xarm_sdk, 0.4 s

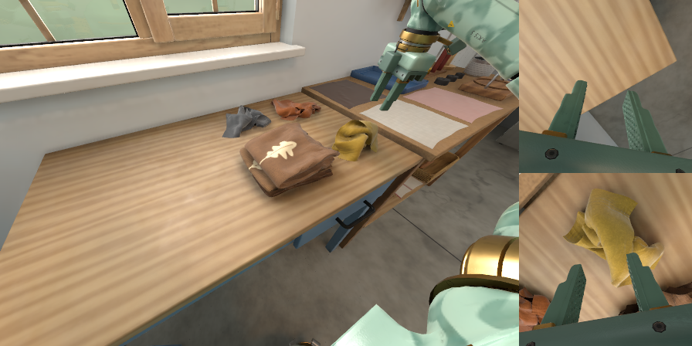R 516 -562 923, 7 0 -100, -91 41 -6, 43. L 469 254 955, 0 -1 -100, -70 71 0, 38. Base. Head -29 46. Camera 259 -39 1129, 61 -33 -72, -48 -88 0
right.set_servo_cartesian([515.7, -561.7, 923.1, -176.6, 1.8, -114.4])
right.set_gripper_position(334)
left.set_servo_cartesian([468.9, 254.4, 954.8, -180.0, -0.4, -135.4])
left.set_gripper_position(296)
base.move(0.0, 0.0, 0.0)
head.move(-28.7, 45.9)

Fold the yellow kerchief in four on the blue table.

right.set_servo_cartesian([500.5, -568.7, 907.7, -176.2, 3.3, -131.8])
left.set_servo_cartesian([468.9, 254.4, 954.7, -180.0, -0.4, -135.4])
base.move(-0.1, 0.0, 0.0)
